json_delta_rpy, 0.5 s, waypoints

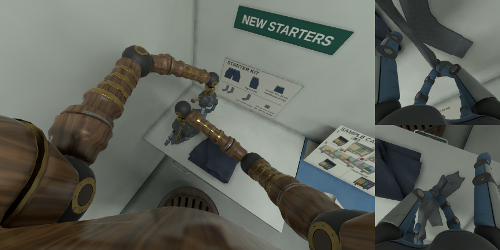R 505 109 933, 0 1 -100, 80 60 0, 0, tips 0 -9 179, 125 0 174, -1 10 179, -116 0 177. L 740 -12 934, 0 0 -100, 28 96 0, 0, tips 0 8 179, 115 0 177, 0 -10 179, -116 0 177. Base. Head 10 58. Camera 106 12 1736, 52 9 -85, 18 -98 0

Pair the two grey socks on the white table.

{"right": {"position": {"x": -7.0, "y": -15.8, "z": -11.4}, "rotation": {"roll": -0.8, "pitch": -0.2, "yaw": 1.5}, "thumb": {"thumb_x": 0.0, "thumb_y": 30.5, "thumb_z": -22.8}, "index": {"index_x": 5.0, "index_y": 0.0, "index_z": -3.4}, "middle": {"middle_x": 0.9, "middle_y": -41.8, "middle_z": -34.9}, "ring": {"ring_x": -0.3, "ring_y": 0.0, "ring_z": -0.4}}, "left": {"position": {"x": -8.0, "y": -17.4, "z": -10.6}, "rotation": {"roll": -0.4, "pitch": -0.3, "yaw": 0.8}, "thumb": {"thumb_x": 0.0, "thumb_y": -31.3, "thumb_z": -22.8}, "index": {"index_x": -0.1, "index_y": 0.0, "index_z": 0.1}, "middle": {"middle_x": 0.1, "middle_y": 42.9, "middle_z": -35.0}, "ring": {"ring_x": 0.4, "ring_y": 0.0, "ring_z": 0.2}}, "base": {"forward": -0.1, "left": 0.1, "turn_left": 0.0}, "head": {"pan": -0.2, "tilt": 0.0}}
